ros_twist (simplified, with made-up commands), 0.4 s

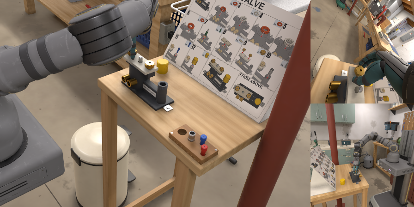R 528 129 102, 0 0 -100, 54 84 0, 38, tips 13 15 104, 20 65 105, 5 65 105. Base. Camera -52 -610 644, 54 57 -62, 77 -64 7

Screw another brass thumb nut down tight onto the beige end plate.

twist: {linear: {x: 0.000, y: 0.000, z: 0.000}, angular: {x: 0.00, y: 0.00, z: 0.00}}
gripper: {position: 0.024}
thumb: {thumb_x: 0.000, thumb_y: 0.017, thumb_z: 0.000}
index: {index_x: 0.000, index_y: -0.020, index_z: 0.000}
middle: {middle_x: 0.000, middle_y: -0.018, middle_z: 0.001}
cmd_vel: {linear: {x: 0.000, y: 0.000}, angular: {z: 0.000}}
